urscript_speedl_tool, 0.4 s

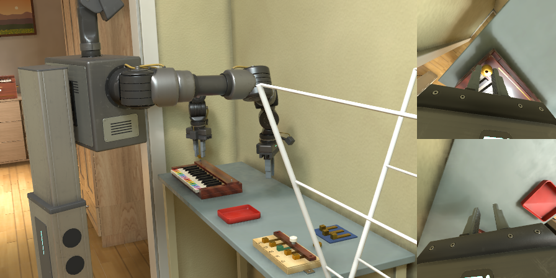R 198 570 1892, 0 100 0, -36 0 -93, 30. L -68 595 2328, 0 100 0, 81 0 -58, 24. Base. Camera 677, -1 22 98, 100 5 0

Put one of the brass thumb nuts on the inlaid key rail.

speedl(in_tool([0.000, 0.000, 0.000, 0.00, 0.00, 0.00]), a=5) # right
rq_move(186) # right
speedl(in_tool([-0.003, 0.000, 0.020, 0.00, 0.00, 0.00]), a=5) # left
rq_move(255) # left
set_base([0.000, 0.000, 0.000])
